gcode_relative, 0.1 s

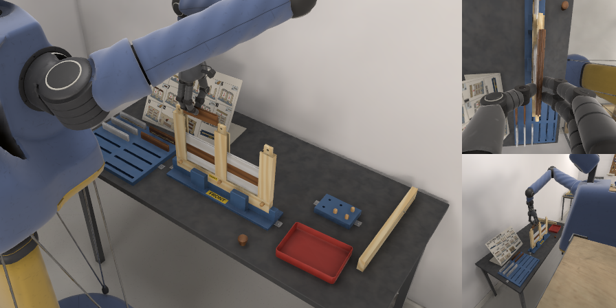R 582 -142 326, -9 -7 -99, -100 2 9, 5, tips 0 -14 176, 15 13 178, -15 13 178. Base. Camera -508 -1116 1331, 61 46 -64, 60 -80 0

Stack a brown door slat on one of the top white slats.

G91 G1 X-0.1 Y0.5 Z-2.8 A0.0 B0.0 C0.0 S0.0
